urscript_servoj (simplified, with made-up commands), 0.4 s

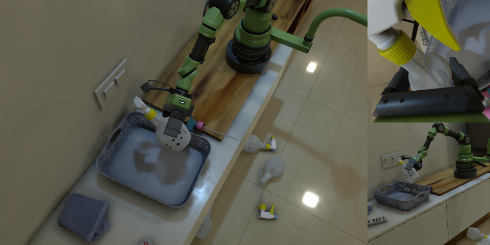R joints 10 59 83 -31 -30 -84, 523 -42 598, 86 12 -50, -37 -52 -77, 84. Camera 855 211 1335, -44 -26 -86, -51 86 0
servoj([0.1710, 1.0214, 1.4562, -0.5353, -0.5163, -1.4685])
rq_move(26)

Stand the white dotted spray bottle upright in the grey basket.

servoj([0.1474, 1.1235, 1.2970, -0.5505, -0.5483, -1.7699])
rq_move(41)
